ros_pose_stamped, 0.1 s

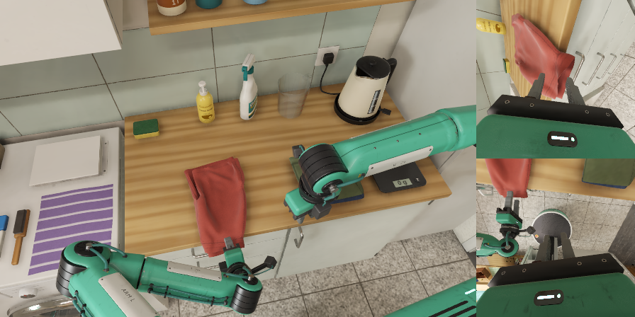R 407 -2 1153, 0 0 -100, 30 -95 0, 22. L 443 183 905, 77 9 -63, -62 -7 -78, 44. Base. Camera 113 197 1871, 56 -8 -83, -17 -99 -2
right_pose: {position: {x: 0.4070, y: -0.0024, z: 1.1532}, orientation: {x: 0.988, y: 0.153, z: 0.000, w: 0.001}}
right_gripper: {position: 0.0219}
left_pose: {position: {x: 0.4434, y: 0.1833, z: 0.9054}, orientation: {x: -0.673, y: 0.600, z: -0.289, w: 0.322}}
left_gripper: {position: 0.0440}
base: {forward: 0.0000, left: 0.0000, turn_left: 0.000}

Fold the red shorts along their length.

right_pose: {position: {x: 0.4070, y: -0.0023, z: 1.1532}, orientation: {x: 0.988, y: 0.153, z: 0.000, w: 0.001}}
left_pose: {position: {x: 0.4350, y: 0.1820, z: 0.9053}, orientation: {x: -0.668, y: 0.595, z: -0.299, w: 0.331}}
left_gripper: {position: 0.0602}
base: {forward: 0.0000, left: -0.0001, turn_left: 0.000}
